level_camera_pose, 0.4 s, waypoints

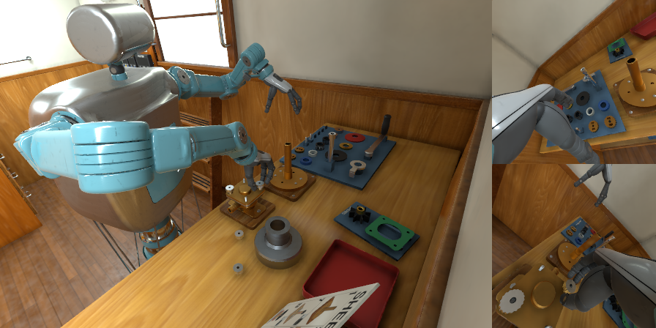R -2 454 605, -1 100 -1, 68 1 73, 32, tips 15 24 124, 24 70 125, 6 71 125. L 104 355 918, 0 100 0, -95 0 31, 96, tips 15 12 123, 21 -106 124, 4 -106 125. Base. Camera 1397, -5 54 84, 100 9 0
R499613401499600499568501573032t500500500i500500500m500500500 L526589480500600500405500531096t500500500i500500500m500500500 B500500500

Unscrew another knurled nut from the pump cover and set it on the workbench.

R500612401499600500599501512032t499499500i500501500
